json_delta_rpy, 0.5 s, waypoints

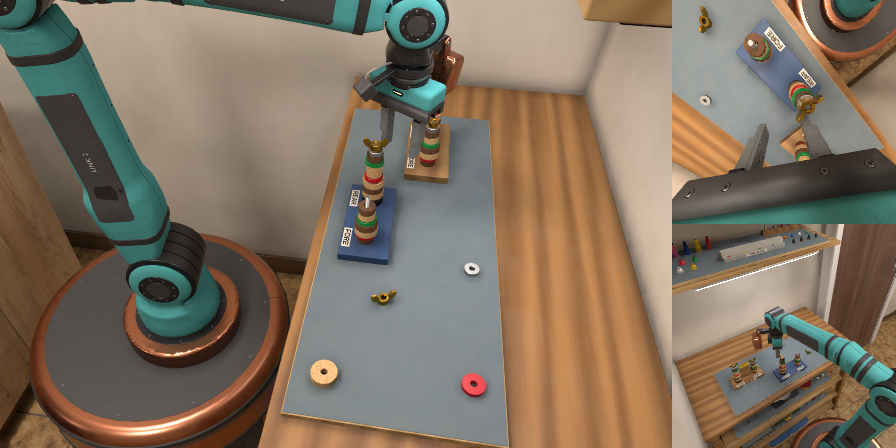R 516 38 161, -1 0 -100, -84 54 1, 45. Camera 496 -712 712, -8 70 -71, 99 12 0

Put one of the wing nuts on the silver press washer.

{"arm": {"position": {"x": -32.4, "y": -32.8, "z": -0.2}, "rotation": {"roll": 0.1, "pitch": -0.2, "yaw": 0.5}, "grip": 0.40}}
